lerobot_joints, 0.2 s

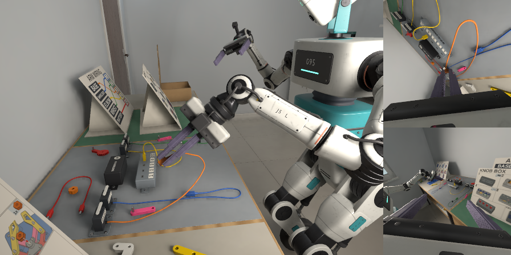R joints -15 58 68 117 -52 90 -6, 334 -352 302, 55 76 -33, 67 -65 -37, 128. L joints 58 38 -45 97 38 -75 -84, 675 222 116, 74 -8 -66, -52 54 -66, 12. Torso joints 267. Base. Camera 684 789 419, -13 -92 -36, -99 16 -4
{"right_j1.pos": -15.2, "right_j2.pos": 57.9, "right_j3.pos": 68.2, "right_j4.pos": 117.3, "right_j5.pos": -51.7, "right_j6.pos": 90.0, "right_j7.pos": -6.4, "right_grip.pos": 100, "left_j1.pos": 57.9, "left_j2.pos": 38.1, "left_j3.pos": -44.9, "left_j4.pos": 97.2, "left_j5.pos": 37.8, "left_j6.pos": -74.9, "left_j7.pos": -83.9, "left_grip.pos": 9, "t1.pos": 266.8, "forward.pos": 0.0, "left.pos": 0.0, "turn_left.pos": 0.0}

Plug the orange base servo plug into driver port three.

{"right_j1.pos": -15.2, "right_j2.pos": 57.8, "right_j3.pos": 68.2, "right_j4.pos": 117.3, "right_j5.pos": -51.7, "right_j6.pos": 90.0, "right_j7.pos": -6.4, "right_grip.pos": 100, "left_j1.pos": 58.6, "left_j2.pos": 31.1, "left_j3.pos": -41.3, "left_j4.pos": 93.6, "left_j5.pos": 34.9, "left_j6.pos": -81.0, "left_j7.pos": -66.0, "left_grip.pos": 0, "t1.pos": 266.8, "forward.pos": 0.0, "left.pos": 0.0, "turn_left.pos": 0.0}
